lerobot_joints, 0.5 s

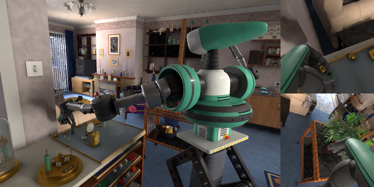R joints 101 78 -40 99 -94 112 -163, 380 -426 1332, 0 -1 -100, 100 -1 0, 96, tips 15 -12 123, 21 106 124, 4 106 125, -13 107 122, -28 104 102. L joints 53 61 -48 48 90 -40 11, 600 562 891, 20 -36 -91, -87 -50 0, 16, tips 15 -25 124, 15 -68 126, 6 -43 74, -10 -40 66, -22 -39 60. Torso joints 297. Base. Camera -447 641 1332, 85 -48 -22, -48 -87 4
{"right_j1.pos": 101.5, "right_j2.pos": 77.5, "right_j3.pos": -39.5, "right_j4.pos": 98.6, "right_j5.pos": -94.2, "right_j6.pos": 112.2, "right_j7.pos": -162.5, "right_grip.pos": 100, "right_thumb_x.pos": 15.0, "right_thumb_y.pos": -12.0, "right_thumb_z.pos": 123.1, "right_index_x.pos": 21.1, "right_index_y.pos": 105.6, "right_index_z.pos": 124.2, "right_middle_x.pos": 4.0, "right_middle_y.pos": 106.3, "right_middle_z.pos": 125.3, "right_ring_x.pos": -12.5, "right_ring_y.pos": 106.7, "right_ring_z.pos": 121.6, "right_little_x.pos": -28.1, "right_little_y.pos": 104.4, "right_little_z.pos": 102.2, "left_j1.pos": 52.8, "left_j2.pos": 60.5, "left_j3.pos": -48.0, "left_j4.pos": 48.3, "left_j5.pos": 90.5, "left_j6.pos": -40.3, "left_j7.pos": 10.8, "left_grip.pos": 16, "left_thumb_x.pos": 15.2, "left_thumb_y.pos": -25.0, "left_thumb_z.pos": 124.0, "left_index_x.pos": 15.1, "left_index_y.pos": -68.0, "left_index_z.pos": 125.6, "left_middle_x.pos": 6.1, "left_middle_y.pos": -43.1, "left_middle_z.pos": 73.8, "left_ring_x.pos": -10.1, "left_ring_y.pos": -40.2, "left_ring_z.pos": 66.0, "left_little_x.pos": -21.5, "left_little_y.pos": -39.2, "left_little_z.pos": 59.6, "t1.pos": 296.6, "forward.pos": 0.0, "left.pos": 0.0, "turn_left.pos": 0.0}

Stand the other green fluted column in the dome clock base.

{"right_j1.pos": 101.5, "right_j2.pos": 77.5, "right_j3.pos": -39.5, "right_j4.pos": 98.6, "right_j5.pos": -94.2, "right_j6.pos": 112.3, "right_j7.pos": -162.5, "right_grip.pos": 100, "right_thumb_x.pos": 14.9, "right_thumb_y.pos": -12.0, "right_thumb_z.pos": 123.1, "right_index_x.pos": 21.1, "right_index_y.pos": 105.6, "right_index_z.pos": 124.3, "right_middle_x.pos": 3.9, "right_middle_y.pos": 106.3, "right_middle_z.pos": 125.3, "right_ring_x.pos": -12.6, "right_ring_y.pos": 106.7, "right_ring_z.pos": 121.6, "right_little_x.pos": -28.2, "right_little_y.pos": 104.3, "right_little_z.pos": 102.2, "left_j1.pos": 52.2, "left_j2.pos": 59.1, "left_j3.pos": -47.5, "left_j4.pos": 46.1, "left_j5.pos": 91.1, "left_j6.pos": -39.4, "left_j7.pos": 8.9, "left_grip.pos": 2, "left_thumb_x.pos": 15.3, "left_thumb_y.pos": -34.2, "left_thumb_z.pos": 124.8, "left_index_x.pos": 16.3, "left_index_y.pos": -56.9, "left_index_z.pos": 125.7, "left_middle_x.pos": 5.7, "left_middle_y.pos": -43.3, "left_middle_z.pos": 73.3, "left_ring_x.pos": -10.2, "left_ring_y.pos": -40.2, "left_ring_z.pos": 66.1, "left_little_x.pos": -21.3, "left_little_y.pos": -39.3, "left_little_z.pos": 59.6, "t1.pos": 296.6, "forward.pos": 0.1, "left.pos": 0.2, "turn_left.pos": 0.0}
